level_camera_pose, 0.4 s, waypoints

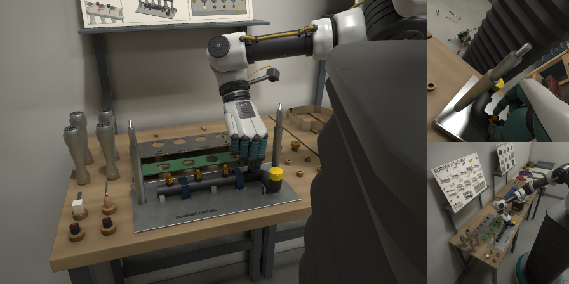R 76 337 581, -1 100 -1, 32 0 -95, 6, tips 12 31 124, 16 60 125, 6 44 67, -10 40 59, -22 40 54. Base. Camera 393, -1 44 90, 100 2 0
R519584395499600499532500405006t500500500i500500500m500500500r500500500l500500500 B500500500

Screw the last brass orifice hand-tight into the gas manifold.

R519584395499600500528500404000t504513497i502491498m500500503r500500502l501499501
